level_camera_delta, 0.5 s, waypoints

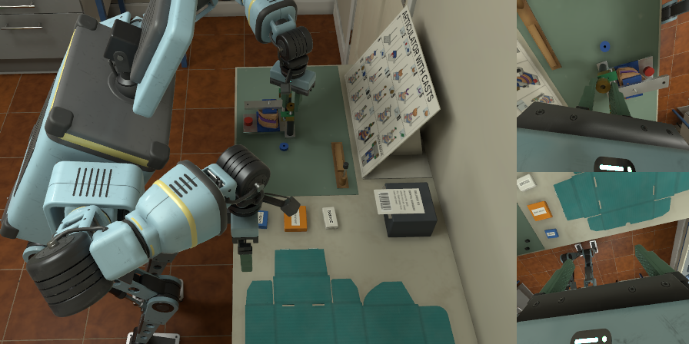R -36 928 583, 0 100 0, 2 0 -100, 110. L 76 1078 1108, 0 100 0, -88 0 47, 25. Base. Camera 1206, -1 78 63, 100 1 0

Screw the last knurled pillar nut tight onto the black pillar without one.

L500511499500500500490 B500500500
